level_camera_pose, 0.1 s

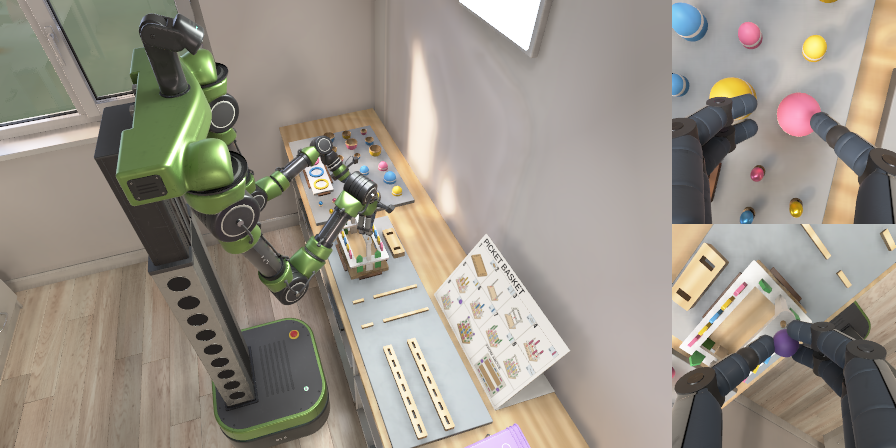R 38 1061 1012, -2 100 -4, -39 -5 -92, 10, tips 0 -15 144, 12 11 146, -12 13 147. L -8 1203 1395, 39 87 29, 40 12 -91, 43, tips 0 31 145, 12 -30 146, -12 -29 146. Base. Camera 2070, -5 71 70, 100 7 0
R509765503498600496461495408010t500500500i500500500m500500500 L498801599539587529540512409043t500500500i500500500m500500500 B500500500

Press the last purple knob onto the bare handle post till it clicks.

R509769503498600496461495408000t500512496i500492497m500486494 L498801599539587529540512409044
